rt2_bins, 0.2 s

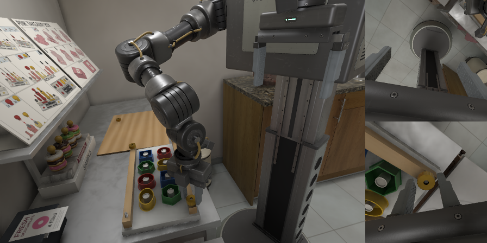R 444 -24 73, 0 0 -100, -35 94 0, 36. L 322 138 396, 0 0 -100, 0 -100 0, 110. Base. Camera 681 302 506, -52 -73 -44, -79 61 -8

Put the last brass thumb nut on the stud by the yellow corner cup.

0 126 109 135 126 130 138 170 128 128 128 128 128 128 0 128 128 128
